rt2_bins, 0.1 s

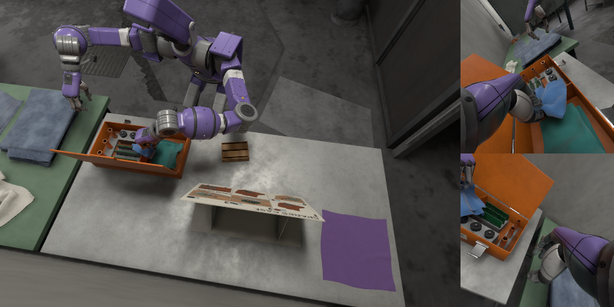R 504 -268 153, 0 0 -100, 99 17 0, 36, tips 15 21 124, 24 73 125, 6 72 125, -10 41 66. L 555 62 106, 1 -4 -100, -31 95 -4, 0, tips 14 -37 125, 23 -50 126, 6 -51 125, -10 -43 56. Base. Camera 878 532 955, -43 -17 -89, -38 92 1

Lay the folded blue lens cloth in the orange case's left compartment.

0 128 128 128 128 128 128 159 128 128 128 128 128 128 128 128 128 128 128 128 129 131 126 127 129 125 255 128 128 128 128 128 128 128 128 128 128 128 128 128 128 128
